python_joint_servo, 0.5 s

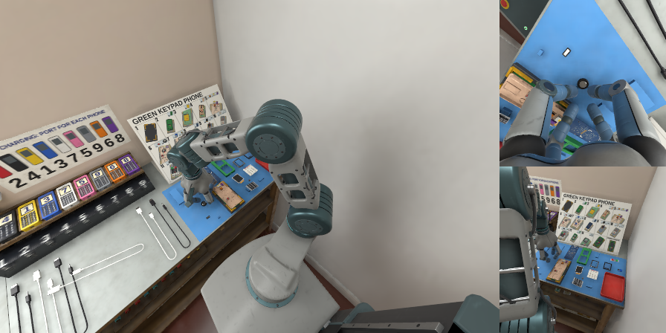R joints 72 -110 21 107 8 51 22, 432 49 37, 7 -5 -100, 98 16 6, 30, tips 0 -24 157, 25 0 157, 0 24 157, -24 0 157. Torso joints 479. Base. Camera 4 119 666, 54 -37 -76, -57 -82 0
arm.servo_j([1.265, -1.921, 0.358, 1.861, 0.136, 0.891, 0.390])
arm.gripper.move(0.030)
arm.move_thumb(0.000, -0.024, 0.157)
arm.move_index(0.025, 0.000, 0.157)
arm.move_middle(0.000, 0.024, 0.157)
arm.move_ring(-0.024, 0.000, 0.157)
torso.move(0.479)
base.move(0.000, 0.000, 0.000)

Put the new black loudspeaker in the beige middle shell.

arm.servo_j([1.263, -1.919, 0.389, 1.875, 0.128, 0.846, 0.400])
arm.move_thumb(0.000, -0.025, 0.157)
arm.move_index(0.025, 0.000, 0.158)
arm.move_middle(0.000, 0.025, 0.158)
arm.move_ring(-0.025, 0.000, 0.157)
